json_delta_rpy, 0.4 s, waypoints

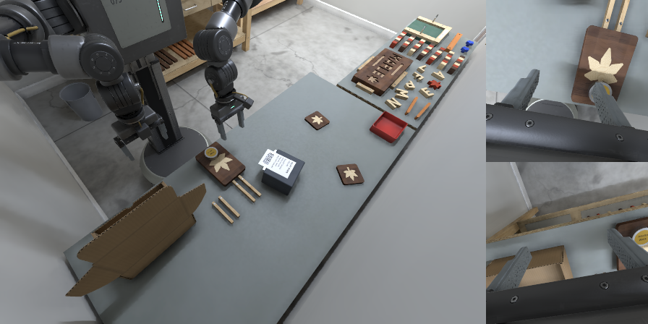R 487 -259 1029, 0 0 -100, 0 100 0, 110. L 598 1 989, 24 -1 -97, -1 -100 0, 76. Base. Camera 973 -359 1594, -35 41 -84, 71 70 4

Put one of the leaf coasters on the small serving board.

{"right": {"position": {"x": -0.4, "y": 0.3, "z": 0.6}}, "left": {"position": {"x": 31.2, "y": 100.0, "z": 0.1}, "rotation": {"roll": -0.2, "pitch": -2.8, "yaw": -1.5}, "grip": 0.75}}
